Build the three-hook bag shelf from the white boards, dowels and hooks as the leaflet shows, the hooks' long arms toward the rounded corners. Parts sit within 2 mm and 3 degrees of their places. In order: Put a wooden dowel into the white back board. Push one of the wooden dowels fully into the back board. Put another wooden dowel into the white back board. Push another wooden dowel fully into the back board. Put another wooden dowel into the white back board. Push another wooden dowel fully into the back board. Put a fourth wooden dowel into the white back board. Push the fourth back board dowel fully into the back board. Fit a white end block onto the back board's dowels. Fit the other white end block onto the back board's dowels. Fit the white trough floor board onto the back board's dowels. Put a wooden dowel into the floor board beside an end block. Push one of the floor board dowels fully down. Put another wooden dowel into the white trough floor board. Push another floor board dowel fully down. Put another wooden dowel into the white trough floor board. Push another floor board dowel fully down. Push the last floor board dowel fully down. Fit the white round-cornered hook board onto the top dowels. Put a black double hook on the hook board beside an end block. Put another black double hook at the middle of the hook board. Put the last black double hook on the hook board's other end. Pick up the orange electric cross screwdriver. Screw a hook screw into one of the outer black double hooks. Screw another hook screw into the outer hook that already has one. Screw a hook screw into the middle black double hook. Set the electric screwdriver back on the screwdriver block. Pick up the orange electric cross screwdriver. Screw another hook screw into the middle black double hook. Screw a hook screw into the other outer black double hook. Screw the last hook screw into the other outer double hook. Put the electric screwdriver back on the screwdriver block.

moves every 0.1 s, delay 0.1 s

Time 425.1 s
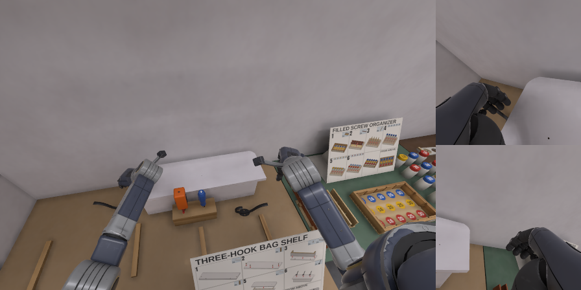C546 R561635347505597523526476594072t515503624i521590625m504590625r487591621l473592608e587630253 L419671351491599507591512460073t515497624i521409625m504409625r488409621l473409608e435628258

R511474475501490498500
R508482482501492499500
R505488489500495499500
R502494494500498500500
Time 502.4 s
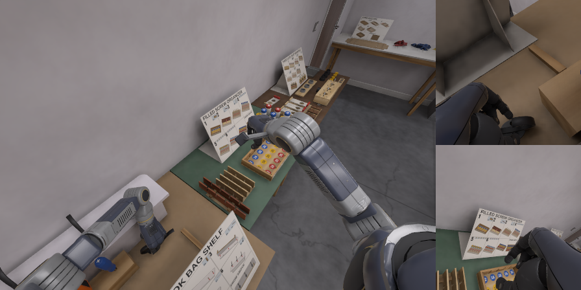C546 R531608354495597525480474595014t515527624i515567626m507544574r490540566l479539560e593613285 L436704300475597493430487570016t513476624i515433626m507456570r490459561l478461555e417621258

Lm500500502r500500502l500500502
Lm500501503r500500502
Lm500500502r500500502l501500502
Lm500500502r500500502l501500502
hold
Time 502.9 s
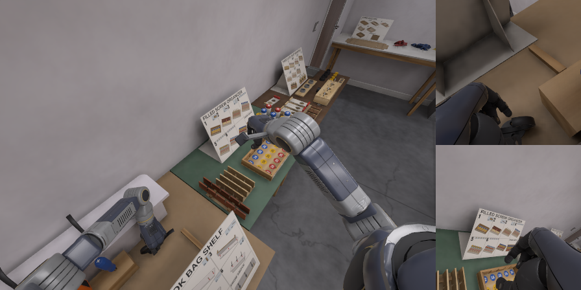C546 R531608354495597525480474595014t515527624i515567626m507544574r490540566l479539560e593613285 L436704300475597493430487570018t514477624i515430626m507457573r490459564l479461558e417621258

Lr500500501
Lr500501501l500500501
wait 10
L500490499
L500481499
L499478498
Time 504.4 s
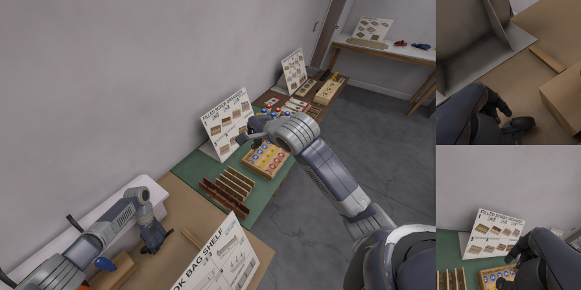C546 R531608354495597525480474595014t515527624i515567626m507544574r490540566l479539560e593613285 L436702300475597493430487570018t514477624i515430626m507457574r490460566l479461560e417621257

L499479497500501499500i500502500
L499483496500505495500t501495499i500506498m500500499l500500499
L497489495501509491500t501498500i500502500m499500500l500499500
L495494494501511488500t501495499i501505499l500500499
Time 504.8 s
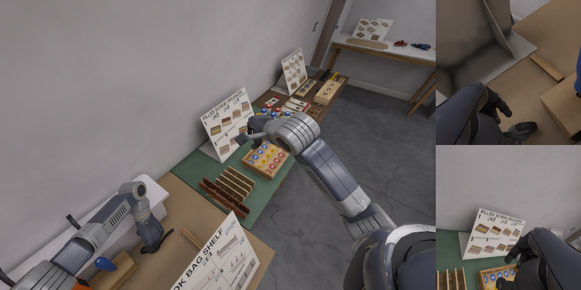C546 R531608354495597525480474595014t515527624i515567626m507544574r490540566l479539560e593613285 L436694300478597495432489572016t515476624i515432625m507457574r490460566l479461560e414621254

L495496493501512487500t501492498i501508498m500500497r500500497l501499498
L495498493501511489500t500501500i500499500m500500501r500500501l501500500e493497497
L496499493501509491500i499496501r500500501
L498500496501505495500
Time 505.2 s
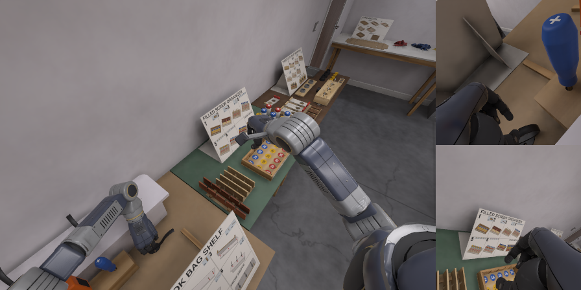C546 R531608354495597525480474595014t515527624i515567626m507544574r490540566l479539560e593613285 L435692298495600499444498583007t516469623i516438624m506457572r490460564l479461558e411620252

L500500498
hold
hold
L497506502
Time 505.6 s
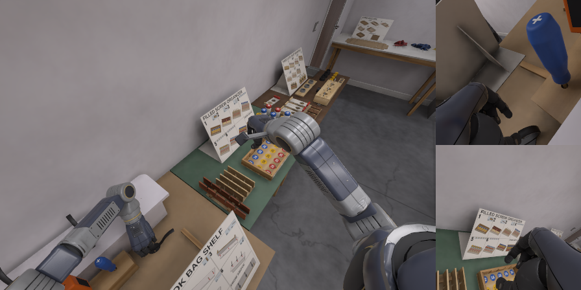C546 R531608354495597525480474595014t515527624i515567626m507544574r490540566l479539560e593613285 L435692297500600500447500585015t515474624i515433625m506457575r490460566l479461559e410620251

L495513505
L496515504
L498513502
L500507500
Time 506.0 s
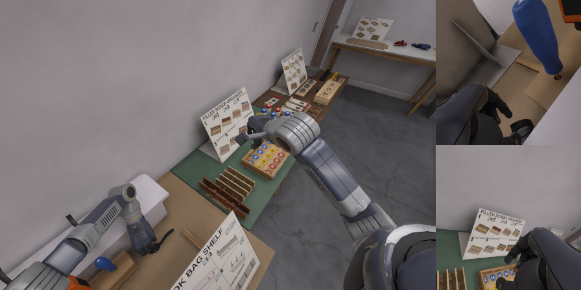C546 R531608354495597525480474595014t515527624i515567626m507544574r490540566l479539560e593613285 L433697299500600500447500585015t515475624i515433626m506457575r490460566l479461559e412620254

hold
L500500498
hold
hold
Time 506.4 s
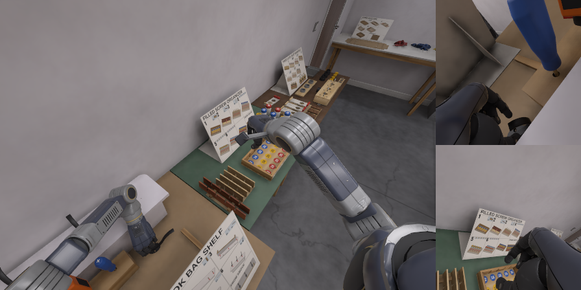C546 R531608354495597525480474595014t515527624i515567626m507544574r490540566l479539560e593613285 L433699299500600500447500585015t515475624i515433626m506457575r490460566l479461559e412620255

hold
L500500499500499499500t500497501i500504500
Lt500496501i500505500
L500499498500500500500t500496500i500505500
Lt500494500i500506500
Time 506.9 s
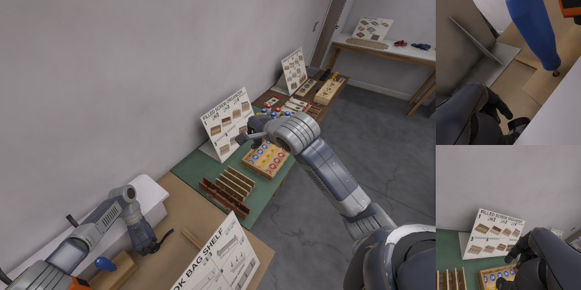C546 R531608354495597525480474595014t515527624i515567626m507544574r490540566l479539560e593613285 L433699299500600500447500584010t515472625i516436626m506457575r490460566l479461559e412620254

Lt500495500i500506500
L500500499t500495500i501506500
Lt500495500i501506500
Lt500497499i501504499
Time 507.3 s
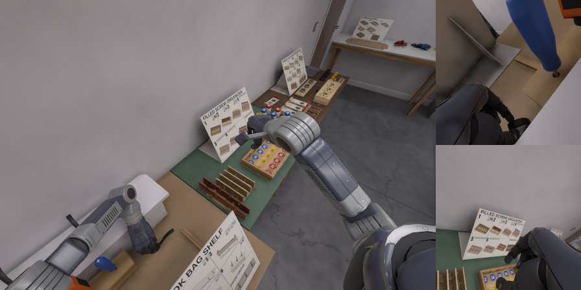C546 R531608354495597525480474595014t515527624i515567626m507544574r490540566l479539560e593613285 L433699299500600500447500585003t515467625i516442626m506457575r490460566l479461559e412620255

Lt500492497i501509496m500500498r500500498l500500499
Lt501486495i502514494m500500497r500500497l500500497
Lt501485495i502514494m500500497
Lt502485495m500500497r500500497
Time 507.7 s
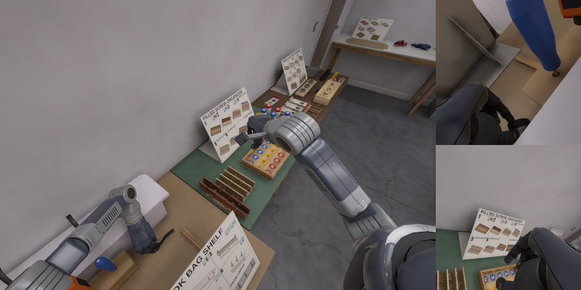C546 R531608354495597525480474595014t515527624i515567626m507544574r490540566l479539560e593613285 L433699299500600500447500585001t515466624i516443625m506457573r490460564l479461557e412620255

Lm500500497r500500497l501499498
Lm500500497l501499498
Lm500500497r500500497l501499498
Lm500500497l500500498
Lm500500497r500499497l500500498
hold
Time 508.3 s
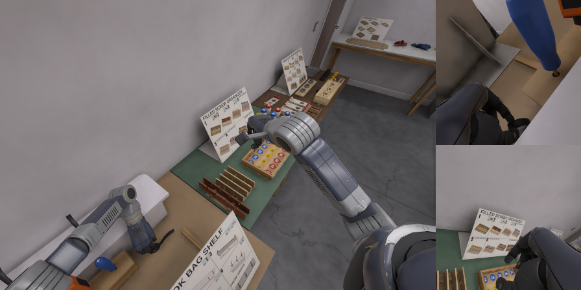C546 R531608354495597525480474595014t515527624i515567626m507544574r490540566l479539560e593613285 L433699299500600500447500585001t515466624i516443625m506456567r490460559l479460554e412620255

Lm500500497r500499498l500499498
hold
hold
L500494499m500499498r500499499l500499499
L500489499
